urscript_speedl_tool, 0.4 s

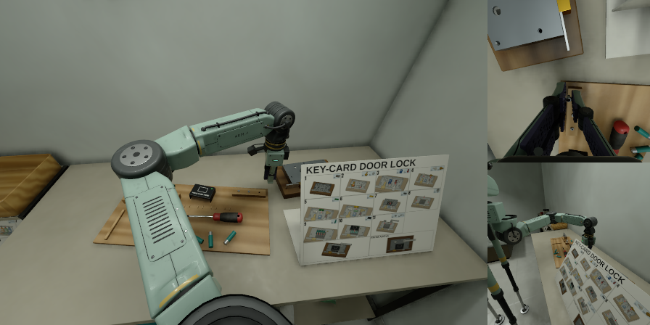R 98 502 482, 0 100 0, -2 0 -100, 8. Base. Camera 1355, 0 66 75, 100 0 0

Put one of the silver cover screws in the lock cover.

speedl(in_tool([0.197, -0.080, -0.023, -0.01, 0.00, -0.42]), a=5)
rq_move(243)
set_base([0.000, 0.000, 0.000])
